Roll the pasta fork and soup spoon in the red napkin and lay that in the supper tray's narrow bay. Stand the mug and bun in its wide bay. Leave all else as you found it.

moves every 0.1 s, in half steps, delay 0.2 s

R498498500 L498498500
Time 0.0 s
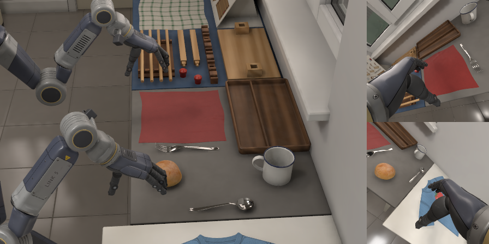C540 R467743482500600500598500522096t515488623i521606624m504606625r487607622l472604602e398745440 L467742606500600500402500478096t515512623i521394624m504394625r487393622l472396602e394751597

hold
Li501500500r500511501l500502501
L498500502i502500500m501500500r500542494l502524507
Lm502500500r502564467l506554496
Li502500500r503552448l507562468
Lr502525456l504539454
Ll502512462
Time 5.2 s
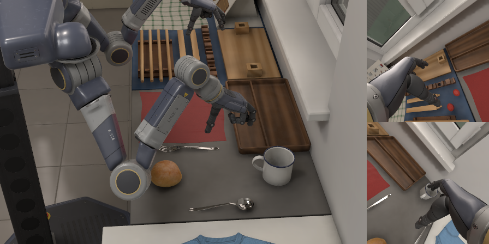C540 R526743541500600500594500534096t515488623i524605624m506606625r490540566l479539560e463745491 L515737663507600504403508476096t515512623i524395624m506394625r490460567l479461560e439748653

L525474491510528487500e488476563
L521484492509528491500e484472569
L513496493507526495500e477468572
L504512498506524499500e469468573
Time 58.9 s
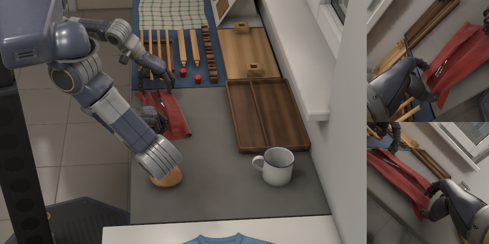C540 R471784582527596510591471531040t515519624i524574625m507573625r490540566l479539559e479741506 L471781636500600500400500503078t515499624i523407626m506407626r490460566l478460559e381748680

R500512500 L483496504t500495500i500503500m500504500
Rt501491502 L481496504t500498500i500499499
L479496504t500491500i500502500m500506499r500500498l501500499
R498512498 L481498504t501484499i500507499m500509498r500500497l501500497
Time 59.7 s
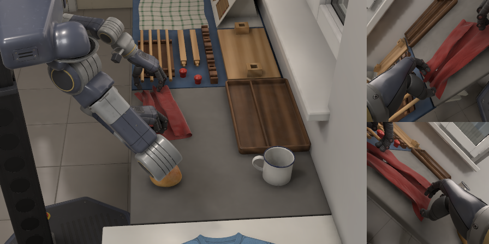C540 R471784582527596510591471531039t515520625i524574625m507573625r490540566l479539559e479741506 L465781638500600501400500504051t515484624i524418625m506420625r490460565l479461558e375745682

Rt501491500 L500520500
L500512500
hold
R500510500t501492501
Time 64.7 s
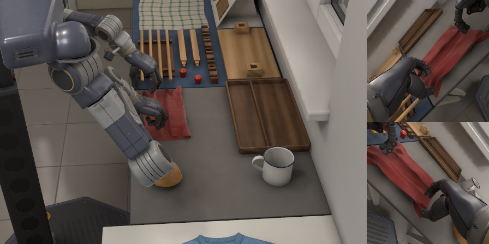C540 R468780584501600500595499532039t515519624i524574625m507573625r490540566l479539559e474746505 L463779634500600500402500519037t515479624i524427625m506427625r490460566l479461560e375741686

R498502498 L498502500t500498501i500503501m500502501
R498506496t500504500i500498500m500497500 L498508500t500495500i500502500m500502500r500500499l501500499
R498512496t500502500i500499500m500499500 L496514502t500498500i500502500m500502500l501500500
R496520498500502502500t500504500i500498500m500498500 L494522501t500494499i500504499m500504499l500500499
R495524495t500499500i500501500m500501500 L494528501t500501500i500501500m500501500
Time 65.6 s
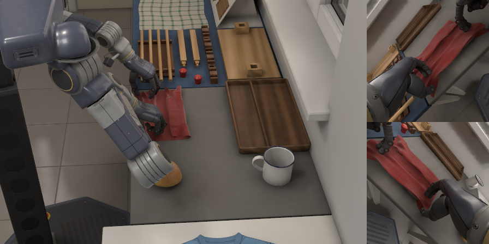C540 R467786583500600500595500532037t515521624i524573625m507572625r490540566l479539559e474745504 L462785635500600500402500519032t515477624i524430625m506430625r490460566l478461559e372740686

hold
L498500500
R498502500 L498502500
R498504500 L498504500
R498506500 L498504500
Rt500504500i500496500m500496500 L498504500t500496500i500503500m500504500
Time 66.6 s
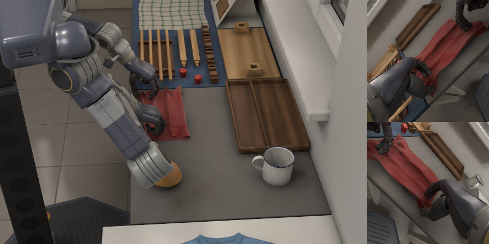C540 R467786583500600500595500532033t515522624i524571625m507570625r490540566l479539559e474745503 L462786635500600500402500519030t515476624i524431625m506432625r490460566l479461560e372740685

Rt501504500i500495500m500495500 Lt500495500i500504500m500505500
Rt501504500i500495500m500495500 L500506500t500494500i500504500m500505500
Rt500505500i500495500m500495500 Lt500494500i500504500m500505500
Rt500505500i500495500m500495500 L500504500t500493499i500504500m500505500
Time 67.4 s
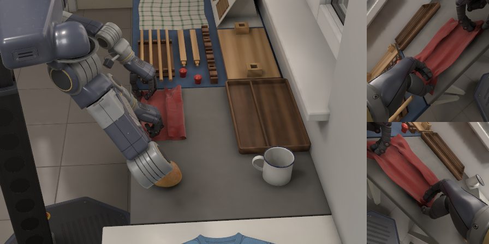C540 R467786583500600500595500532016t514528625i524560625m507558625r490540566l479539559e474745503 L461786634500600500402500519013t514470624i524441625m506444625r490460566l479461560e372740685

R500506498t500507500i500495500m500494500 L498506500t500496500i500505500m500505500
Rt500507500i500494500m500494500 Lt500495500i500505500m500505500
Rt500508499i500494499m499494499 Lt500494500i500505500m500505500
Rt500509499i500494498 Lt500493500i500505499
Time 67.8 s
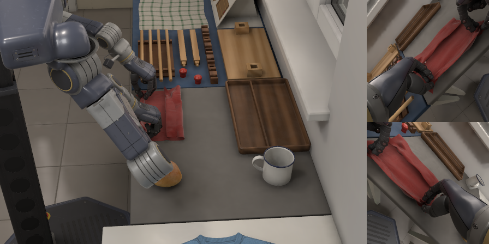C540 R467786583500600500595500532005t515533625i524553626m507551626r490540566l479539559e474745503 L462786634500600500402500519002t515466625i524448626m506449626r490460566l479461560e372740685

R502504498t501509499i500496499 Lt500496499i499502499m500502499
Rt501509497i499498499m500497498 L498506502t500488496i498505498m499506497r500500499l500500499
R500506498t502517494i497493497m499492496r500501498l500501498 Lt501479492i497509496m498510494r500500497l500500497
Rt503525490i496489496m499488494r500500497l501500497 Lt502474490i496511495m498512493
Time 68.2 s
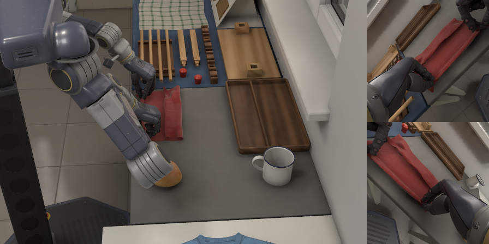C540 R467786583500600500595500532000t515535626i525549625m506549626r490540566l479539559e474745503 L462786634500600500402500520000t515464626i524452625m507452626r490460566l479461560e372740685

Rt503526490i496488496l501500497 Lr500500497l501500497
Rm500489494r500500497l501500498 Lr500500497l501499498
Rr500500497l500500498 Li498511495l501499498
Rl500500498 Lr500500497l500500498
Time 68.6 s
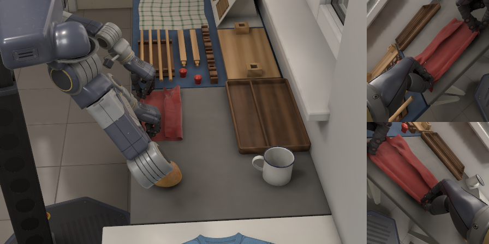C540 R467786583500600500595500532000t515536625i524548625m504546625r490540563l479539556e474745503 L462786634500600500402500519000t516463625i521453625m506454625r490460562l479461556e372740685

Rr500500497l500500498 Lt501476490l500500498
Rl500501498 Lr500499497l500500498
Rr500501497l500501498 Lm499509495r500500498
Rl500501498 Lt500486494i501503498m500500497r500500501l500500501
Lt499505499i503486502m501486501l500501504
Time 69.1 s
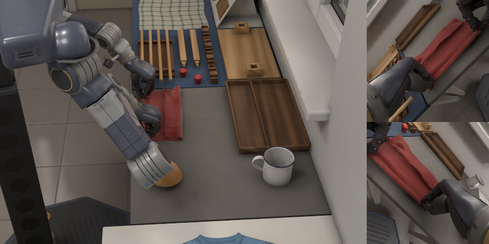C540 R467786583500600500595500532000t515536625i524548625m504546625r491540559l479540553e474745503 L462786634500600500402500519000t516462625i521453624m506454625r490460558l479460553e372740685

Rr499501499l500501499 Lt499516500i503475501m501475501r500500505l500501503
Lt498521500i503476501m500478501
Rr499501499l500501499 Lt499521500i500479500m500481500r500500503l500500502
Rr500501499 Lt499516499i499485499m500487499r500500502
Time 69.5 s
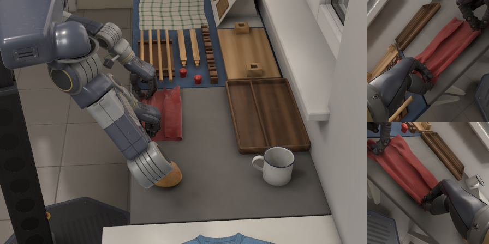C540 R467786583500600500595500532000t515536625i524548625m504546625r490541557l478541551e474745503 L462786634500600500402500519023t515472624i524434625m506434625r491460562l478461556e372740685

Lt500511499i499489499m500495500r500500502
Rr500501499 Ll501500502
Lt500497501r500500502
Lt500493501i500503501m500501501
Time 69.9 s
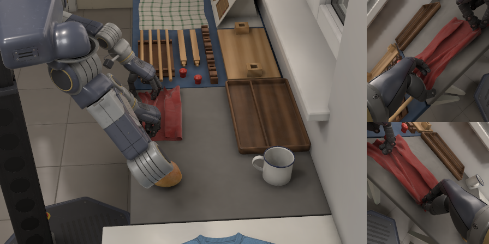C540 R467786583500600500595500532000t515536625i524548625m504546625r490542556l478542551e474745503 L462786635500600500402500519051t515488623i523420624m506424624r491460565l478461558e372740685

Rr500501500 Li500506501m500502501
Lt500494500i500507501
L500504500500500500500t501495500m500502501
Lt501496500
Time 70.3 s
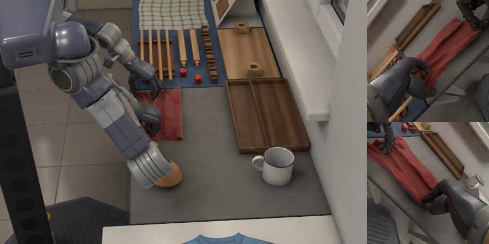C540 R467786583500600500595500532000t515536625i524548625m504546625r490543556l478542551e474745503 L462786635500600500402500519043t515482624i523424625m506425625r491460566l479461559e372740685

L498504500t501496500i501502500
L498498500
L500494500t500498500
L502492498t500498500i500502500m500502500
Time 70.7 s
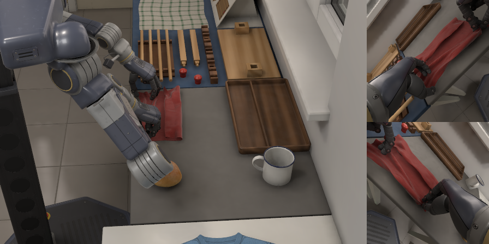C540 R467786583500600500595500532000t515536625i524548625m504546625r490543556l478542551e474745503 L462786635501600500402501519038t515479624i524426625m506426626r491460566l479461559e372740685

L504490498t500501500i499501500m500501499
L506494499
L508500499
L506506499
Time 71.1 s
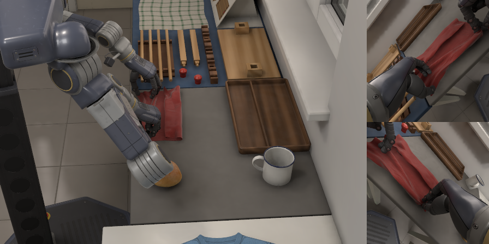C540 R467786583500600500595500532000t515536625i524548625m504546625r490543556l478542551e474745503 L462785635500600500402500519035t515478624i524428625m506428625r491460566l479461559e373740686

L500508498
hold
hold
L500500500
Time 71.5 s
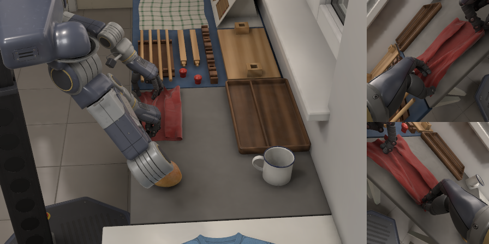C540 R467786583500600500595500532000t515536625i524548625m504546625r490543556l478542551e474745503 L463786635500600500402500519036t515479624i523428625m506427625r491460566l479461559e374741685

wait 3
L498504498
L498506498
L498508500
Lt500493500i501507500m500507500
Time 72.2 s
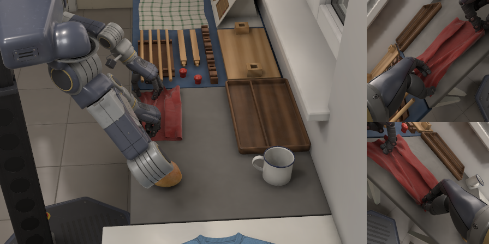C540 R467786583500600500595500532000t515536625i524548625m504546625r490543556l478542551e474745503 L464786635500600500402500519036t515479624i523428625m506427625r491460566l479461559e374741685

Lt500489500i501511500m500511500
L500506500t500489500
L500506500t501492499i499503499m500502499r499499499
Lt502485496i498506498m500506498r500500497l500500498
Lt503478493i498510497m499509496
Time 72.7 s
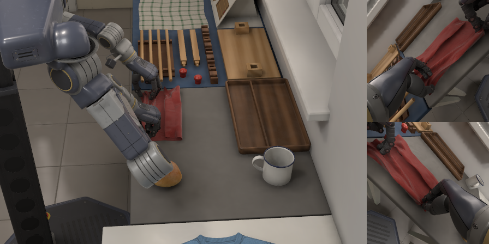C540 R467786583500600500595500532000t515536625i524548625m504546625r490543556l478542551e474745503 L464786634500600500402500519019t514471624i524438625m506438625r491460566l479461559e374741685

Lr500500497l501500497
Lr500500497
Lt500494498m500502500r500500497l501500497
Lt500496499i500504499m500500501r500500497
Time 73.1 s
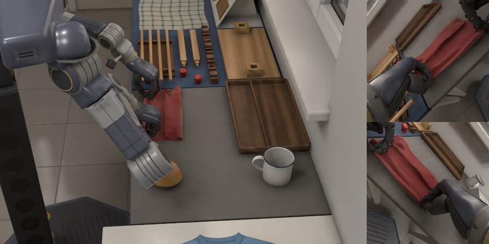C540 R467786583500600500595500532000t515536625i524548625m504546625r490543556l478542551e474745503 L464787635500600500402500519000t517457621i523444623m506445621r490460563l479461557e374741685

Lt500498500i500503500r500500497l500500498
Lt500499500m500499501r500500497l500500498
Lt499501501i500501500m501499501l500500498
Lt499503501m501498502r499499499l500499499
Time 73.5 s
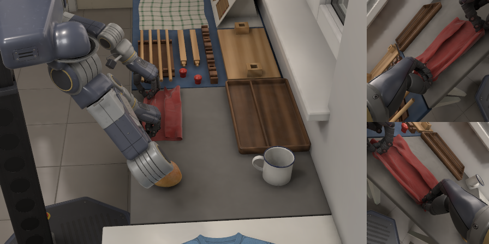C540 R467786583500600500595500532000t515536625i524548625m504546625r490543556l478542551e474745503 L464787635501600500402501519000t516457621i523444624m506445622r491460560l479461554e374741685

Lt499504502i500500501r499498500
Lt500504501i500499501r499498501l500499501
Lt500503501m500499501r500499502l500500502
Lr500500503l500500503
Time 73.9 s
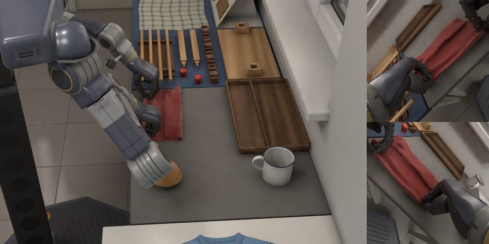C540 R467786583500600500595500532000t515536625i524548625m504546625r490543556l478542551e474745503 L464787635501600500402501519001t515461623i523445624m506444624r490459558l479460553e374741685

Lt500502501r500500503
Lt500500501r500500503l501501503
Lt500494498i500502499m500503499l501501501
Lt501487495i499506498m499507497r500500499l500500499
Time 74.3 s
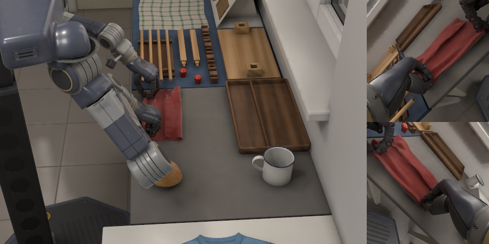C540 R467786583500600500595500532000t515536625i524548625m504546625r490543556l478542551e474745503 L464786635501600500402501519003t515462623i523445624m506444624r490459561l478460556e374741685

Lt502482493i499509497m499509496r500500497l500500498
Lt502485494l501499498
Lr500500497l501499498
Lt502484494l501499498
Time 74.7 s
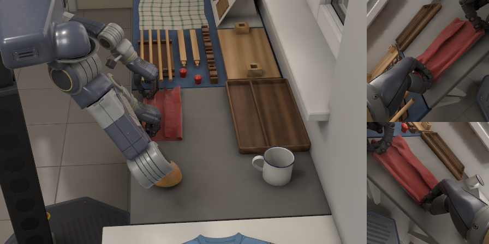C540 R467786583500600500595500532000t515536625i524548625m504546625r490543556l478542551e474745503 L464786635501600500402501519000t516459623i523446624m506449623r490459560l479460555e374741685

Li498508497r500499497l500500498
Li498509497m500505498l500500498
hold
R500502500 L498500500t501483493r499499499l500499499
R502498498 L500496498
R504490498 L502488498l500499499
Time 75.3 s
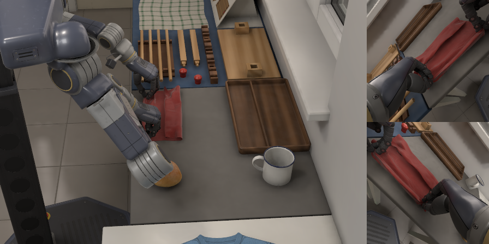C540 R467786583500600500595500532000t515536625i524548625m504546625r490543556l478542551e474745503 L464786635501600500402501519000t516459623i523446625m506449623r490458557l479459552e374741685

R506482499 L504478498i498510496m500506497r500499499
R508476501 L506474499
R510476501 L510474499
R508480499 L510480501m499506497
